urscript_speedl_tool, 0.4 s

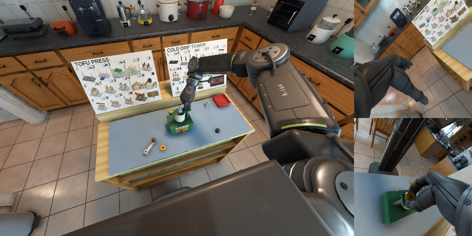R 63 493 428, -1 100 -2, -43 -2 -90, 18, tips 11 21 104, 20 51 105, 6 52 105, -9 35 47, -18 35 42. L -546 277 44, 0 100 0, 29 0 -96, 81, tips 13 10 103, 18 -89 104, 3 -89 105, -11 -90 102, -24 -88 86. Base. Head -17 54. Camera 1464, 0 81 58, 100 0 0

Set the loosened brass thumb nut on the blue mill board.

speedl(in_tool([-0.001, 0.000, -0.003, 0.01, 0.01, -0.03]), a=5) # right
rq_move(245) # right
set_thumb([0.001, 0.003, 0.000]) # right
set_index([0.000, 0.006, 0.000]) # right
set_middle([-0.002, 0.003, 0.001]) # right
set_ring([0.000, 0.000, 0.000]) # right
set_little([0.000, 0.000, 0.000]) # right
speedl(in_tool([-0.003, 0.001, 0.001, 0.00, 0.00, 0.00]), a=5) # left
rq_move(0) # left
set_thumb([0.000, 0.000, 0.000]) # left
set_index([0.000, 0.000, 0.000]) # left
set_middle([0.000, 0.000, 0.000]) # left
set_ring([0.000, 0.000, 0.000]) # left
set_little([0.000, 0.000, 0.000]) # left
set_base([0.000, 0.000, 0.000])
set_head([0.00, 0.00])
